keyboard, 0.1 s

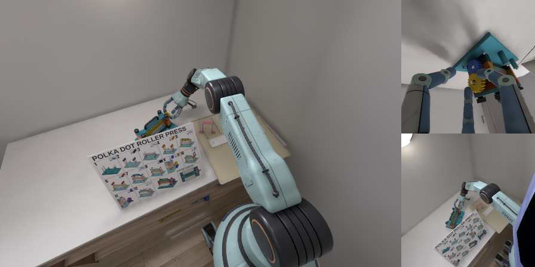R -176 659 619, -61 76 -23, -33 -51 -80, 44, tips 0 -35 147, 23 14 148, -24 14 148. Base. Head -26 54. Camera 732, 0 81 58, 100 0 0

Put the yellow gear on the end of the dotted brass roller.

> x15
